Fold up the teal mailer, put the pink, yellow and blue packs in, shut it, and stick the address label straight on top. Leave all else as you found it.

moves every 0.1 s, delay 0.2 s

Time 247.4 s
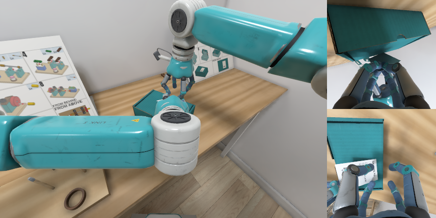C543 R516563339500600509598498522048t500469623i530500623m500530623r470500623e566513282 L507563321502546589409537484001t500506623i506500623m500492622r493500622e435532267 E501543

R499503497500500499500 L499503497m497507496r511503493
Lm497506496r511503493
Lm497506496r511503493
Lm497506497r511503493
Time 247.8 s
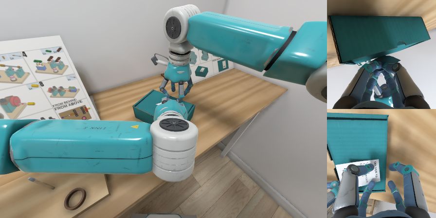C543 R515565338503600508597495522048t500469623i530500623m500530623r470500623e565514282 L507565320502546589409537484001t500506623i506500623m500492622r493500622e434532267 E501543

Lm497506497r511503493
Lm497506497r511503493
R500498499 Lm497507497r511503493
Lm497506497r511503493
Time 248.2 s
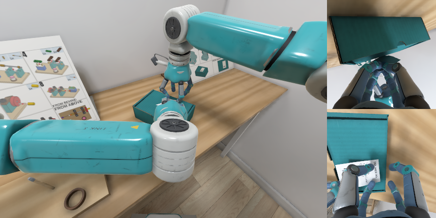C543 R515565338503600509597495522048t500469623i530500623m500530623r470500623e565514282 L507565320502546589409537483001t500506623i506500623m500492621r493500622e434532267 E501543

Lm497506497r511503493
Lm497506497r511503493
Lm497506497r511503493
Lm497506497r511503493
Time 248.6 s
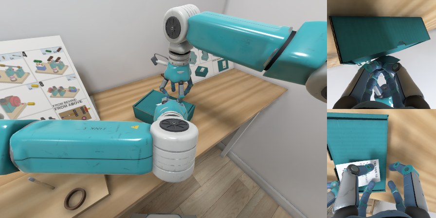C543 R515565338503600509597495522048t500469623i530500623m500530623r470500623e565514282 L507565320502546589409537483001t500506623i506500623m500492622r493500622e434532267 E501543

R500501499 Lm497506497r511503493
R500506499 Lm497506497r511503493
R500509499 Lm497506497r511503493
R500510499 Lm497506497r511503493
R500510499500501500500 Lm497506497r511503493
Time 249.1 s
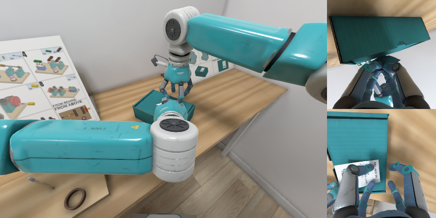C543 R515567338503600508597495522048t500469623i530500623m500530623r470500623e565514282 L507565320502546589409537483001t500506623i506500623m500492622r493500622e434532267 E501543

R501511499 Li486500492m497507497r512503493
R502509500 Lt500490494i485500490m496509495r513503492
R502507500r496500503 Lt500488493i483500489m496511494r514504491
R502505500t500500501 Li482500488m496512493r515504490
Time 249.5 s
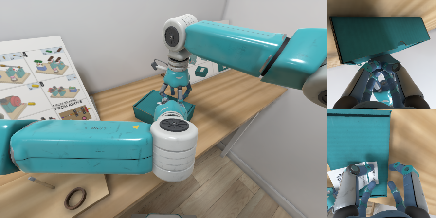C543 R515569338502600508598496522047t500470622i530500623m500530623r472500621e564515282 L507565320502546589409537483001t500506623i506500624m500492622r493500622e435532267 E501543

Rr495500503 Lm496511493r515504490
Lm496511494r515504491
R502505500r494500503 Lm496511494r515504491
Lm496511494r515504490
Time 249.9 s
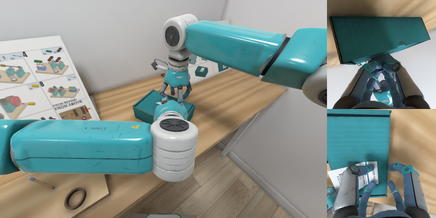C543 R515569338502600508598496522047t500470623i530500623m500530623r472500622e564515282 L507565320502546589409537483001t500506623i506500623m500492622r493500622e435532267 E501543

Rr493500504 Lm496511494r515504490
Rr492500504 Lm496511494r515504490
Lm496511494r515504490
Rr491500504 Lm496511494r515504490
Lm500497500r497500500
R502505499
Rr490500504 Lm500497500r497500500
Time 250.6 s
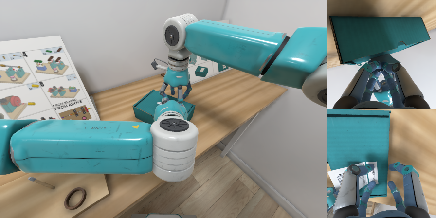C543 R515569338503600508598496521047t500470623i530500623m500530623r472500622e564514282 L507565320502546589409537483001t500506623i506500623m500492622r493500622e435532267 E501543

Lm500497500r497500500
Rr489500503 Lm500497500r497500500
R502505499 Li483500489m500497500r497500500
Rr488500503 Lm500497500r497500500
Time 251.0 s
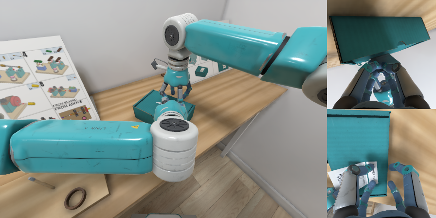C543 R515569338503600508598496521047t500470623i530500623m500530623r472500623e564514282 L507565320502546589409537483004t500506623i505500623m500488622r489500622e435532267 E501543

Lm500497500r497500500
Rr488500503 Lm500497500r497500500
Rr487500503 Lm500497500r497500500
Lm500496501r496500501
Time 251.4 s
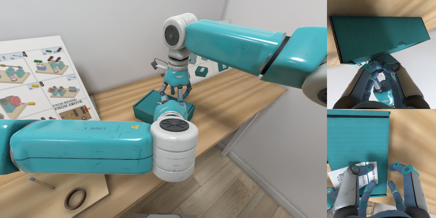C543 R515569338503600508598496521047t500470623i530500623m500530623r471500623e564514282 L507565320502546589409537484008t500506623i505500623m500485622r486500622e435532267 E501543

Lm500495501r495500501
Rr486500503 Lr495500501
L499499499
L497499496
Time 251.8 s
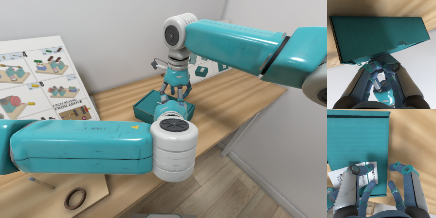C543 R515569338503600508598496521047t500470623i530500623m500530623r471500623e564514282 L507565320502546589409537484012t500506623i505500623m500480623r481500623e435532267 E501543

L496498494
Rr487500503 L496498493
Rr490500502 L495498494
L495497492
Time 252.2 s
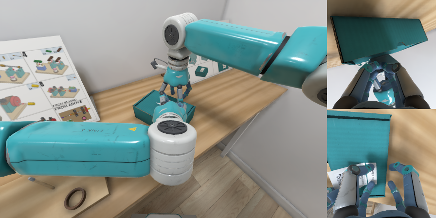C543 R515568338502600508598496521047t500470623i530500623m500530623r467500623e564514282 L506565318503546589409537484014t500506623i505500623m500479623r479500623e433532266 E501543

R504505500r494500502 L493497490
R504505500r497500502 L491497488
Rr500500502 L483493492
Rr503500502 L471488503
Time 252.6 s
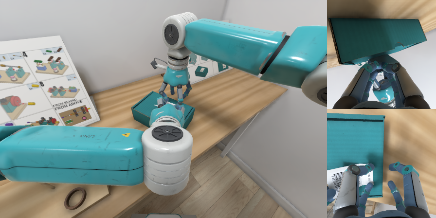C543 R515568338503600507598496521047t500470623i530500623m500530623r460500624e564514282 L504565315503546589409537484013t500506623i505500623m500479623r479500623e430533265 E501543

Rr505500502 L462484514e462488509
Rr506500501 L459482521e459483510
Rr507500501 L459482523e460482507
Rr508500500 L459482522e460481505
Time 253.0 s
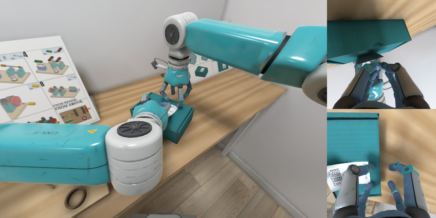C543 R515568338503600507598496521047t500470623i530500623m500530623r462500624e564514282 L490559318503546589409537484014t500506623i505500623m500479623r479500623e415529268 E501543

R501505501r510500500 L463484520e465481503
Rr510500499 L472488516
Rr511500499 L483492510
Rr512500499 L493496505
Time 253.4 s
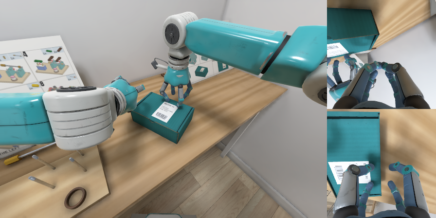C543 R515568338503600507598495521047t500470623i530500623m500530623r463500625e564514282 L474552326503546589409537484014t500506623i505500623m500479623r479500623e400521269 E501543

Rr511500499
Rr507500499
R501503500
R501504500r501500500
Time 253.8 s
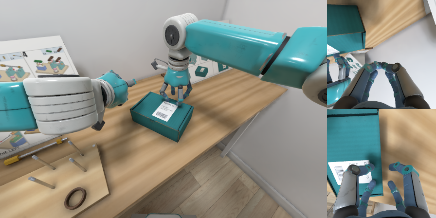C543 R515569338503600507598495521047t500470623i530500623m500530623r473500623e564514282 L471551328503546589409537484014t500506623i505500623m500479623r479500623e399520269 E501543

hold
R501504500t500499500r499500501 L500500500
R501505500r498500501
Rr497500501 L500500500
Rr496500501
hold
R501503500r495500502
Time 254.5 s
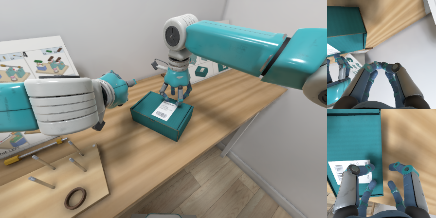C543 R515569338502600508598496522047t500470623i530500623m500530623r474500622e564515282 L471551328502546589409537484014t500506623i505500623m500479623r479500623e399520269 E501543

R501497500r494500502
R500490498r493500503
R495489490499500500500
R488492481497499501500r499500500 L500498499
R484495476496498502500r502500499
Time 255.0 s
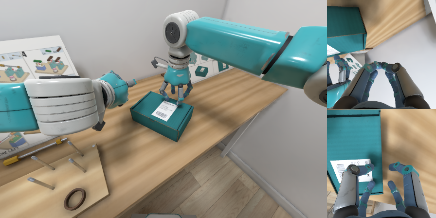C543 R515567337503600508598496521048t500469623i530500623m500530623r468500624e565515281 L471551328502546589409537484014t500506623i505500623m500479623r479500623e399520268 E501543

R483498475496498502500
R483500475496498502500
R484501476497499502500
R490505485498499501500
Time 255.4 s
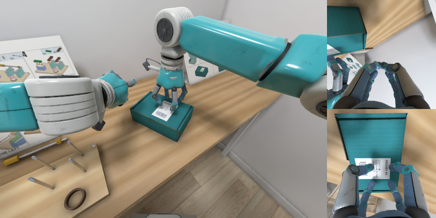C543 R507566326500600501597500524048t500469623i530500623m500530623r469500624e563518278 L471551328502546589409537484014t500506623i505500623m500479623r479500623e399520268 E501543

R496508494
R500506499
hold
hold
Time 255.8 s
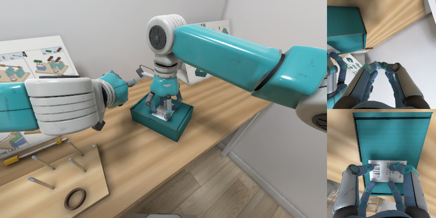C543 R505569322499600499597501525048t500469623i530500623m500530623r469500624e561520276 L471551328502546589409537484014t500506623i505500623m500479623r479500623e399520268 E501543

R500498499
L499498500t500501498i498500496m500506500r506500500
L492495503t500519500i520500500m500498500r498500500
L484490506t500523500i526500500m500488500r488500500
L474485510t500529501i532500502m500479500r479500500
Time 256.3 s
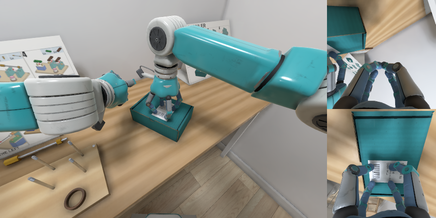C543 R505569322499600500597501525048t500469623i530500623m500530623r469500624e561520276 L469551329502546589409537483017t500511622i508500622m500481623r481500623e397519268 E501543

L468481513t500524500i527500501m500479500r479500500
L471483511e475478498
L479488508
L489493504t500502500i503500500
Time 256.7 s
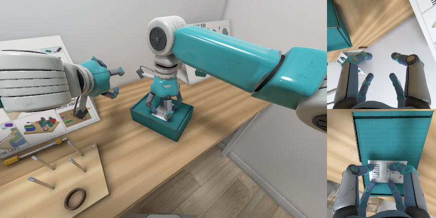C543 R505569322499600500597501525048t500469623i530500623m500530623r469500624e561520276 L457544334502546589409537484069t500542623i541500624m500459623r459500623e387511267 E501543

hold
Lr499500500
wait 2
R500502499
R500505499
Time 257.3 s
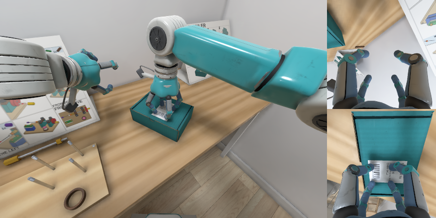C543 R505569322499600500597501525048t500469623i530500623m500530623r469500624e561520276 L454542335503546589409537484074t500544623i544500624m500457623r456500623e384509267 E501543

R500505499
R500505499
hold
hold
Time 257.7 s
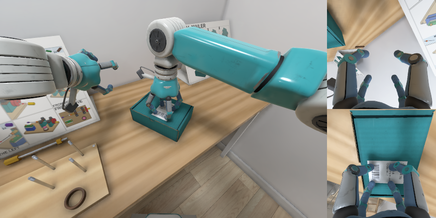C543 R505570322499600500597501525048t500469623i530500623m500530622r469500624e561520276 L454542335502546589409537484074t500544623i544500624m500457623r456500623e384509267 E501543

R499504499503500499500
R499504498506500496500m500501502
R499504498508500495500
R500504499508500496500
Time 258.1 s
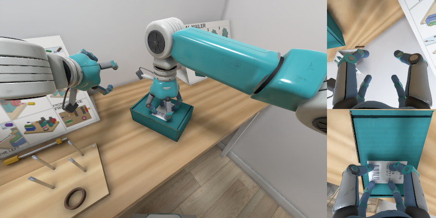C543 R505570322503600505597496525048t500469623i531500623m500530623r470500623e561521276 L454543335502546589409537484074t500544623i544500624m500457623r456500623e384509267 E501543

R500505500506501498500
Rm500499499
R501505501
hold
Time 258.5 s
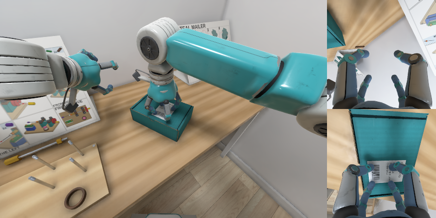C543 R504569322506599512597491525047t500470623i531500623m500530623r470500622e561522275 L454542335502545589409537484074t500544623i544500624m500457623r456500623e384509267 E501543

R501504501
Rr500500502
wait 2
R501493500t500491500i509500500m500509500r490500502
R501482500501500500500t500485500i516500500m500516500r480500501
R505473499502498502500i514500500r484500500
R510470496504496503500r492500499
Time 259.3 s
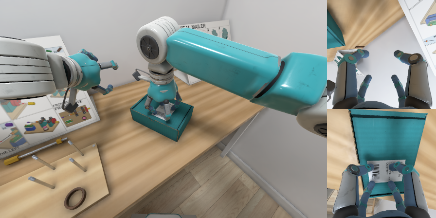C543 R505568322507599512597491524051t500467623i532500623m500532623r468500624e561522275 L454543335502546589409537484074t500544623i544500624m500457623r456500623e385509267 E501543

R517474494506494506500t500497500
R523478493507492509500r501500499
R526480492508491509500e543508491
R526480492508491509500
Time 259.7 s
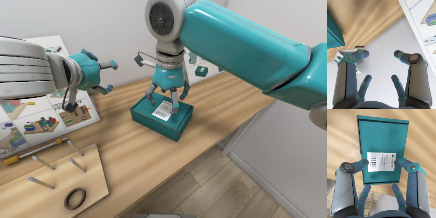C543 R510556320498598519595496531078t500454623i545500623m500545623r453500623e574524274 L454542335503546589409537484074t500544623i544500624m500457623r456500623e385509267 E501543

R526481492508490509500
R525481493508491509500
R520485494506493508500
R514489496504495505500
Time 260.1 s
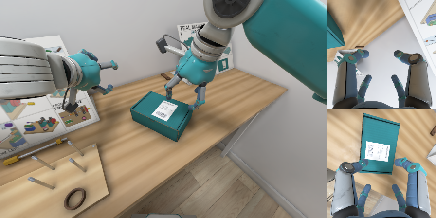C543 R521548317481594530589504545078t500454623i546500623m500546623r454500623e592526269 L454543335503546589409537484074t500544623i544500624m500457623r456500623e385509267 E501543

R507494497502497502500
R502497499
hold
hold
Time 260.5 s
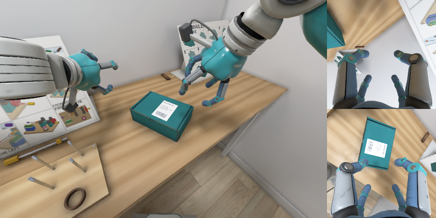C543 R526544316472590533586508551079t500454623i546500623m500546623r454500623e597527266 L454543335502546589409537484074t500544623i544500624m500457623r456500623e385509267 E501543

hold
hold
hold
hold
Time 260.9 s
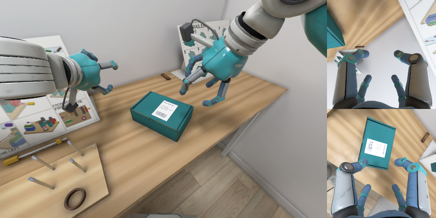C543 R526544316473590533586508551079t500454623i546500623m500546623r454500623e597527266 L454543335502546589409537484074t500544623i544500624m500457623r456500623e385509267 E501543

hold
hold
hold
hold
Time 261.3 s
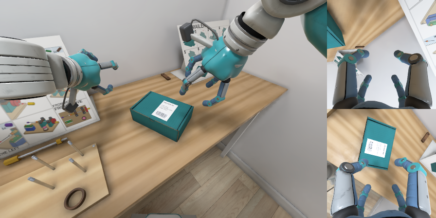C543 R526544316473590533586508551079t500454623i546500623m500546623r454500623e597527266 L454543335502546589409537484074t500544623i544500624m500457623r456500623e385509267 E501543

done
